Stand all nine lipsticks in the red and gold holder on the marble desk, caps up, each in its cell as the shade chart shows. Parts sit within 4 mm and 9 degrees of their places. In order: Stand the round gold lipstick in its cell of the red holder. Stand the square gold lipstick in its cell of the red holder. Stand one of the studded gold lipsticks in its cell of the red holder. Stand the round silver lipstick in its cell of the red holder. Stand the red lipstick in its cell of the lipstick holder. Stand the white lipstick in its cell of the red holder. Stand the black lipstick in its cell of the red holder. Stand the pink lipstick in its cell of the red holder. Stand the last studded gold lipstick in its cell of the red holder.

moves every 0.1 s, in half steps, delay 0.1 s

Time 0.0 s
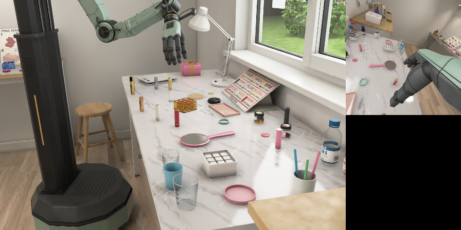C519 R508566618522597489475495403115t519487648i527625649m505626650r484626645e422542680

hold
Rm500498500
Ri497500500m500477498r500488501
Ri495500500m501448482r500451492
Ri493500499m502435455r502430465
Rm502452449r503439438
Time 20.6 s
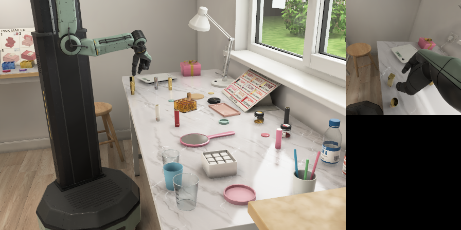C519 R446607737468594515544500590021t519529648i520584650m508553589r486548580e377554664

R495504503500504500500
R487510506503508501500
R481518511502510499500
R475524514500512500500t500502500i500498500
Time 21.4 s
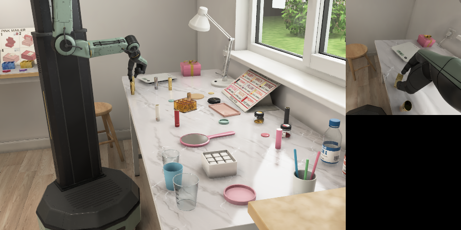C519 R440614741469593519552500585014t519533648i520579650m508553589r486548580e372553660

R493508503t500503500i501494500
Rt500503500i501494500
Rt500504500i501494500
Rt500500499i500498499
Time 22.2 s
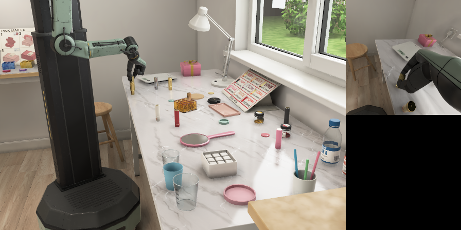C519 R438615742469593519553500585006t519536648i522571650m508553587r486548577e371553659

Rt502519495m500500496r500500497
R500496500m500500496r500500497
R502482499m500500496r500501497
R504468498i503482493m500500496r500501497
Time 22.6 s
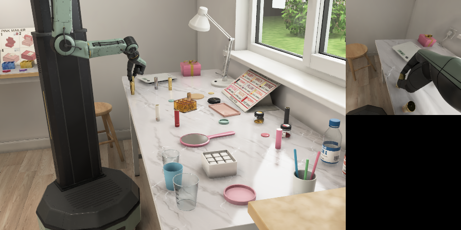C519 R438614742469593519553500585005t519537648i522571650m508553582r486548573e371553659

R509450491501502502500
R519436480501504502500m500500497r500501497
R538434463502506504500
R555438448503508505500t503518494m500501497r500501497
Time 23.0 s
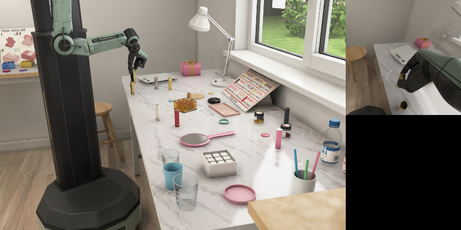C519 R441604740469593520554500584006t519537648i522571650m508553579r486550570e370553659

R565444441503508505500
R569454435503508505500
R572462432503508505500
R573468429502508504500
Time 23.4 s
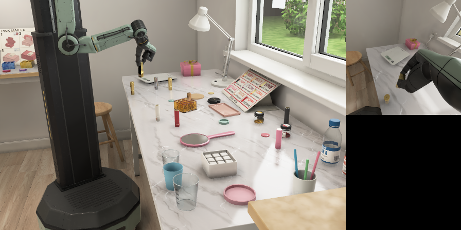C519 R454592727468591525560499580006t519537648i522571650m508554576r486551568e376554664

R575476428499508503500
R577482427499508503500
R576490425498508501500
R578494425497508499500
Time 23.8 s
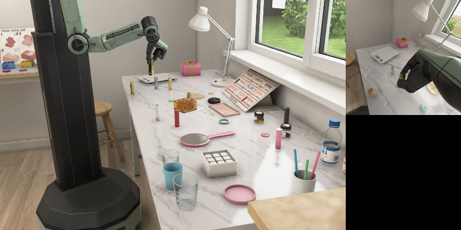C519 R473586709467590529565500576006t519537648i522571650m508554576r486551567e389554666

R578496425497508499500
R575500424497508499500t504518495r500501500
R575504424497508497500
R574506426497508497500
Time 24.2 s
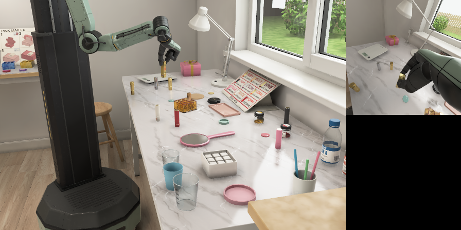C519 R489585693470590530570500571006t520537648i522571650m508554576r486551567e404552664

R573508424497510497500
R573512424496510495500
R571514425494510496500
R569516426494510496500
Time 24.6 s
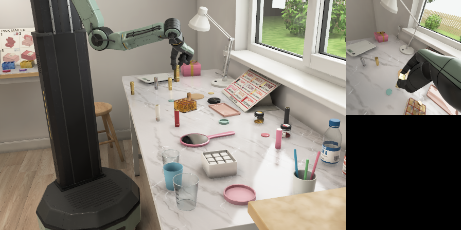C519 R506588676473591530575500566006t520537648i522571650m508554576r486551567e418548657

R567516430496510495500
R560516435497508497500
R548514447497506497500
R538510458496506495500
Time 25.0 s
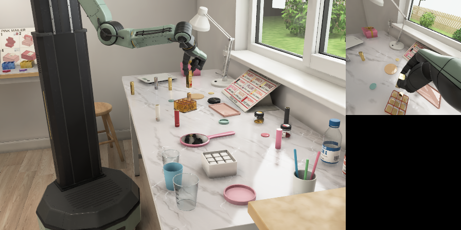C519 R519591662476592530578500562006t520537648i522571650m508554576r486551567e430541650

R527506472497506497500
R517504484
R507502492
hold
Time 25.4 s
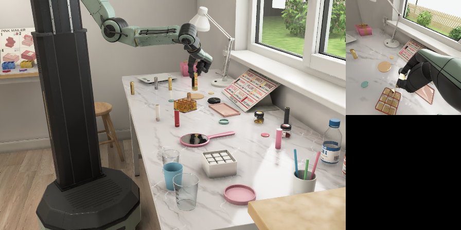C519 R525593655478593530581500559006t520537648i522571650m508554576r486551567e436538646

R500500500t505519494i502483494
hold
R500500500499500498500
hold
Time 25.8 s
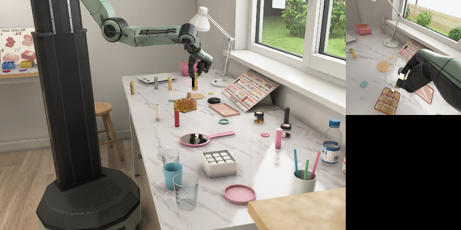C519 R526593655478593529581500559006t522537648i522571650m508554576r486551567e436537646

Rt502518495
hold
hold
R490498483506500499500
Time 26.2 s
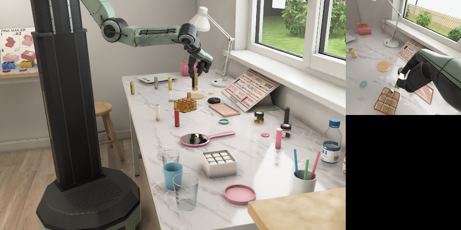C519 R526593655479593529581500559006t522537648i522571650m508554576r486551567e436538646

R484500465513500499500
R485506458519500498500
R486512460523500498500
R492528473521500497500
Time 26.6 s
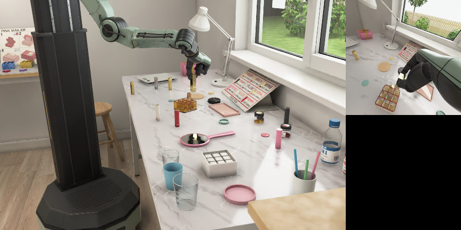C519 R523594648480590539581492559006t522537648i522571650m508554576r486551567e435537642

R497542488514500498500
R499540498508500498500
R500530500
R499520498
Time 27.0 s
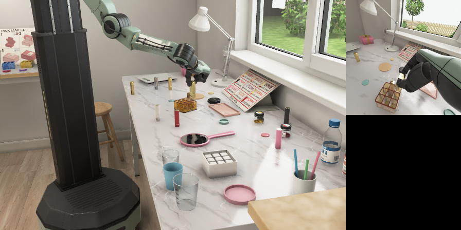C519 R522602646481586548580485558006t522537648i522571650m508554576r486551567e439532636

R500510496t501518494
R499506494
R499504494
R499504494
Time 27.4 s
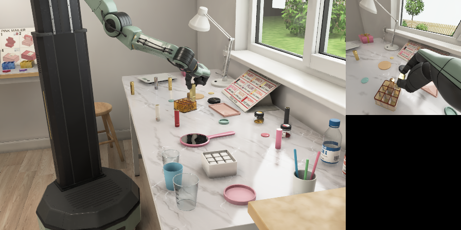C519 R522604645482586548580485558006t521538648i522571650m508554576r486551567e441531635

R498504496498500501500
R500504504494500501500
R501506511490500502500
R500506509492500502500
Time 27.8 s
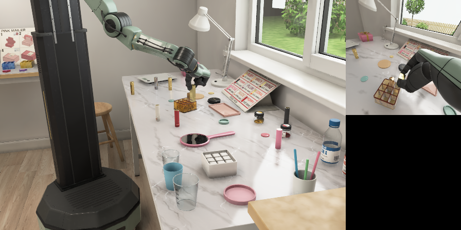C519 R522605645481587545580487558006t521538648i522571650m508554576r486551567e440531635

hold
hold
hold
hold
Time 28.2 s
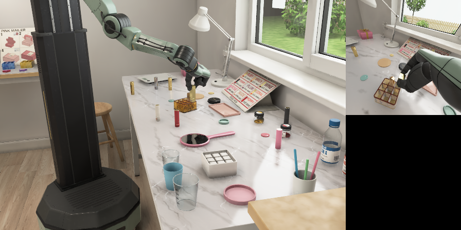C519 R522606646481588543581489558006t521538648i522571650m508554576r486551567e439532637

R502506514486500502500
R504516527473500504500
R502524523478500504500
R501526511488500503500
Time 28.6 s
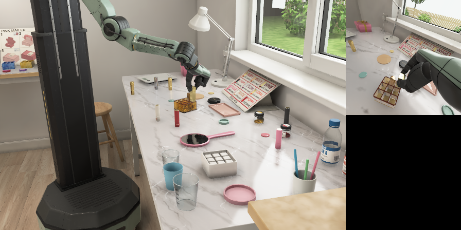C519 R522609649479592532581498559006t521538648i522571650m508554576r486551567e437535641

R501524502
R502518499t501513496i502486495
R502510499t500505499i500495499
R498504501499500498500t500499500i500501500
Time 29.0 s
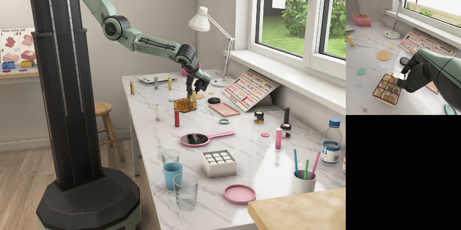C519 R523614649478593529581500559006t521537648i522571650m508554576r486551567e438535643

R498502501
Ri500501500
Rt500499500
Rt501497500i500503500
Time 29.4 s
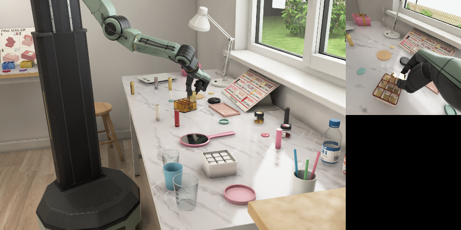C519 R522614649479593529581500559009t520536648i522573651m508554576r486551567e438535643

Rt501496500i500503499
Rt500498500m500500501r500500501
Ri499503500m500500502r500498505
Rt499501500m500498509r500497507
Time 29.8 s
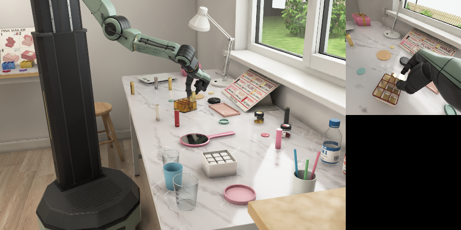C519 R522614649479593529581500559014t521532648i522576650m508554576r486551568e438535643

R500488500t499502500m500499509r500497508
R498474501t499499500i499502500m500500504r500499507
R496460506500502500500t499495500i499505500m500500503
R492454512501506502500m500500503r500500503
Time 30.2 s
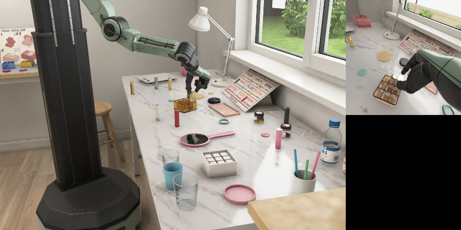C519 R522610649479593529581500559014t520533648i520579650m508553584r486548578e437536643

R480466529503512501500m500500503
R470480545503518503500t500499500m500500503
R461494558503522503500m500500503
R456500567505526502500
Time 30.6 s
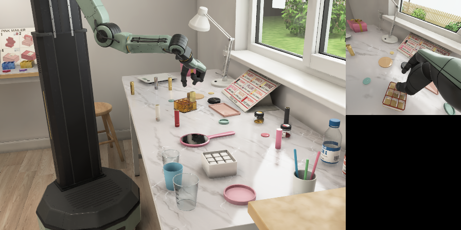C519 R518603657481593532587500549020t519528648i520583650m508552588r486548579e427543649

R450506569505528502500
R448506568505530502500
R443504568505530502500
R441502567504528500500
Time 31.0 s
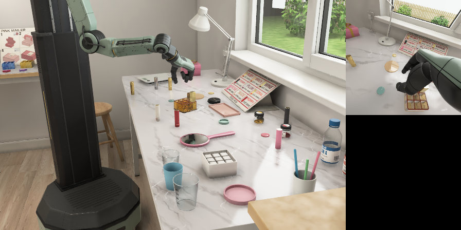C519 R507604672488591539596501529021t519528648i520584650m508552589r486548579e406551659

R435500565504526500500
R432498562503524501500
R428498559500522500500
R427498558500520500500
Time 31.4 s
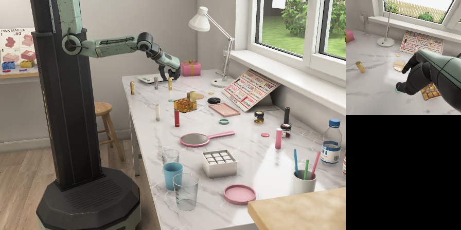C519 R493603687496591541600500509021t519528649i520584650m508552589r486548579e383554666

R425498552500518500500
R425500548500516500500
R425504543498512501500
R425506539498510501500
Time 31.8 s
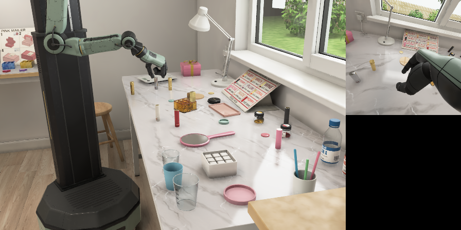C519 R476603698502592540600500495021t519528649i520584650m508552589r486548579e361552665

R426506534498508501500
R428508531498504501500
R434510528500502500500
R437508527500502500500
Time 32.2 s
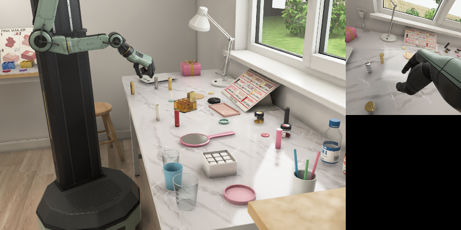C519 R460605705504592538600500490021t519528649i520584650m508552589r486548579e348547655

R442508522498502501500
R446510521
R449510519
R457508516499500503500
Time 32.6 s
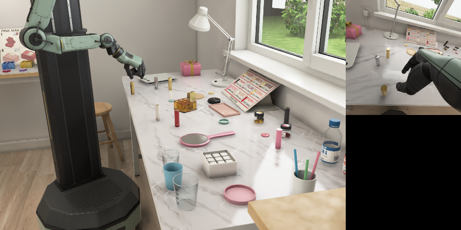C519 R449606710504593537599500489021t519528649i520584650m508552589r486548579e345543640

R466506511
R474506510
R481504507500500500500
R486502504
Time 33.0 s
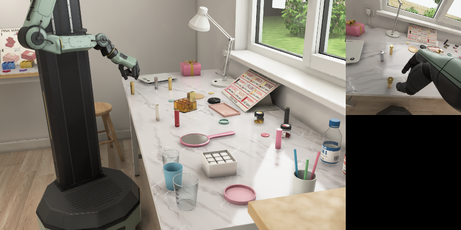C519 R440608713504593536599500488021t519528649i520584650m508552589r486548579e348541631

R493502503
hold
hold
hold
hold
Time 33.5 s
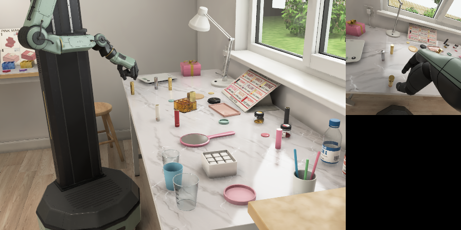C519 R439608713504593536599500488021t519528649i520584650m508552589r486548579e350541628

R501510513
R504524527t500502500i500497500
R506532532498500501500t500505500i500494500
R505536531i501494500
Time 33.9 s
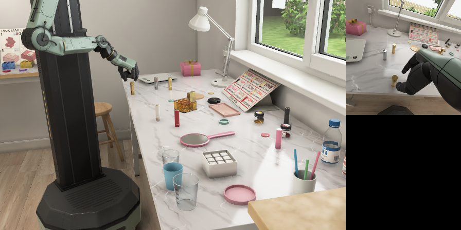C519 R439611716504593536599500489020t519529649i520583650m508552589r486548579e353542629

R503530525t500504500i501493500
R502520519t500504500i501493500
Ri500494500
R501502502t500504500i501494500
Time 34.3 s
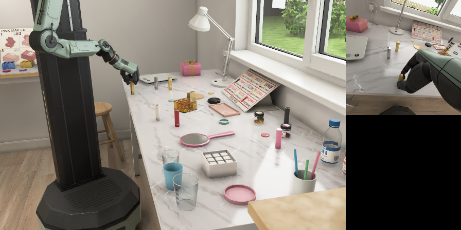C519 R440618722504593535599500489009t519535649i521574651m508552589r486548579e360545632

Rt500502500i500496499
Rt501509497i502489496m500500498r500501498
Rt502516495i503483494m500499496r500500496
Rt502519494i503482493
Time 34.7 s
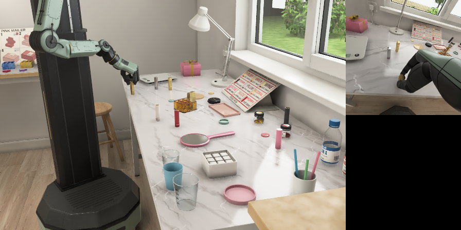C519 R440618722504593536599500489007t519535649i521571650m508553588r486549578e360546632

Rt502519494m500500496r500500497
Ri503482494m500500496r500500497
Rm500500496r500500497
R500496500m500500496r500501497
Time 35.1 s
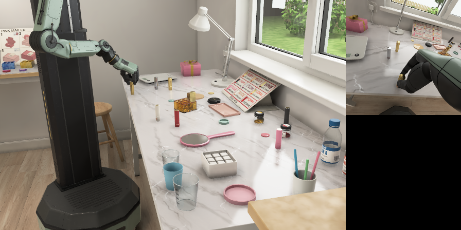C519 R440618722504593536599500489006t520536648i521571650m508552584r486549575e360546632

R500484500t502518495i503481493m500500496r500501497
R501468497
R507448492502504499500m500500497r500501497
R518436483502508499500
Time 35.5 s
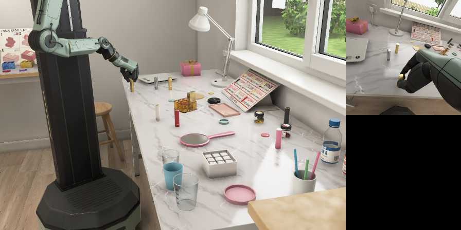C519 R441612721504593536599500488006t519537648i522571650m508552579r486549571e359545632

R535434466502514499500m500501498r500501498
R551438452504522498500r500501498
R560448444505524497500
R563456440505524497500m500501499r500501499
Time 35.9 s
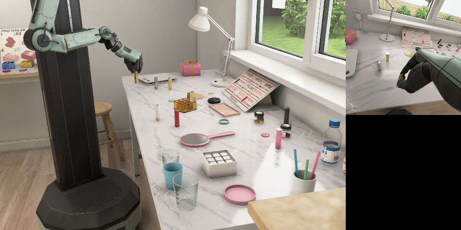C519 R450598713509592538597500475006t519537648i522571650m508553577r486551568e353544635

R564464438504526498500
R565472435502526499500
R568480433501524497500
R571488430499524498500
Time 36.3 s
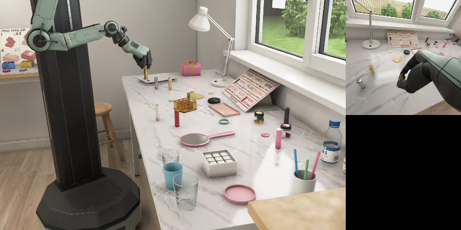C519 R464590699517591538591501458007t519537648i522571650m508554576r486552567e348546648

R572494427497524499500
R574498426497524499500
R573500424496522500500
R573502424496520502500
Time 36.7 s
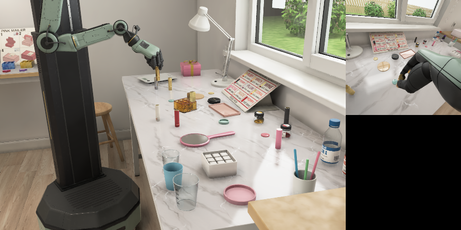C519 R480589682523591535582501443007t519537648i522571650m508554576r486552567e354550660

R573506424496520502500
R573506424495522503500
R573506424495520503500
R573506424496518500500t503518495
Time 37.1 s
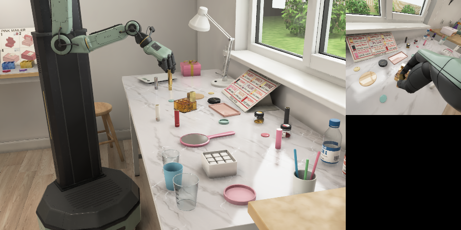C519 R494590667526592530574501433007t519537648i522571650m508554576r486552567e370553666

R570506428496518502500
R566506432495518503500
R555504442495516503500
R543504456496512502500
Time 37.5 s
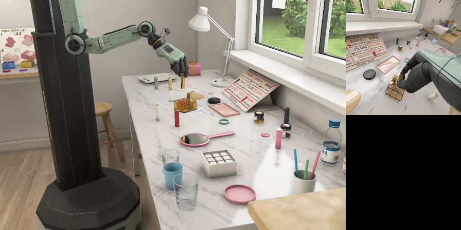C519 R510591651528593524564501424007t520537648i522571650m508554576r486552567e387554666

R530502469497508499500
R518500481
R509500491498502501500
hold
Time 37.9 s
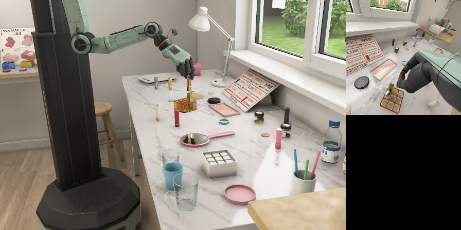C519 R517592643529593522560500420007t520537648i522571650m508554576r486552567e395554665

hold
hold
hold
hold
hold
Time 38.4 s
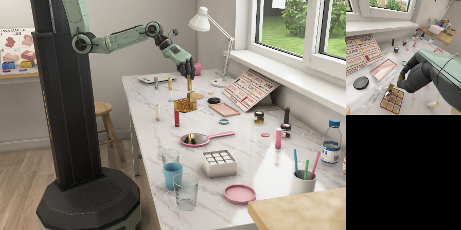C519 R517592643528594521559500420007t520537648i522571650m508554576r486552567e396554665

R494500507502502499500t504518495
R488504512
R489516509
R495532504499500498500
